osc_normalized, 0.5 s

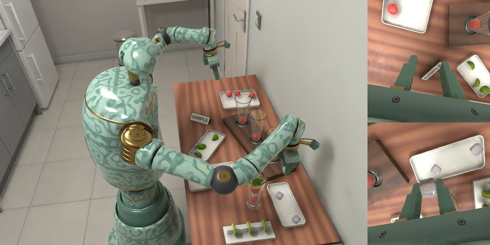R 613 -260 156, 5 1 -100, -4 -100 -1, 24. L 448 319 242, 18 0 -98, -1 -100 0, 38. Base. Camera 228 -1043 1083, 2 77 -64, 99 -9 -8

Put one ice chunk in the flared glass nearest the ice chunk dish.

[0.044, 0.654, 0.312, 0.000, -0.071, 0.039, 0.60, 0.000, 0.000, 0.000, 0.000, 0.000, 0.000, 0.30, 0.000, 0.000, 0.000]
